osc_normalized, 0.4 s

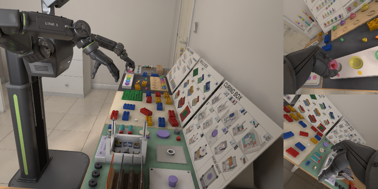R 397 -312 245, 0 0 -100, 100 0 0, 81, tips 13 -10 103, 18 89 104, 3 90 105, -11 90 102, -24 88 86. L 452 529 52, 1 0 -100, -92 -40 0, 19, tips 12 -18 105, 13 -60 105, 5 -37 53, -8 -36 47, -18 -35 43. Base. Camera 545 -1159 515, 1 93 -36, 100 2 8

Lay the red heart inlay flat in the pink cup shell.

[0.000, 0.000, 0.000, 0.000, 0.000, 0.000, -1.00, 0.000, 0.000, 0.000, 0.000, 0.000, 0.000, 0.000, 0.000, 0.000, 0.000, 0.000, 0.000, 0.000, 0.000, 0.000, 0.008, 0.000, -0.037, 0.074, -0.128, -0.043, 0.90, 0.000, 0.000, 0.000, 0.000, 0.000, 0.000, 0.000, 0.000, 0.000, 0.000, 0.000, 0.000, 0.000, 0.000, 0.000, 0.000, 0.000, 0.000]
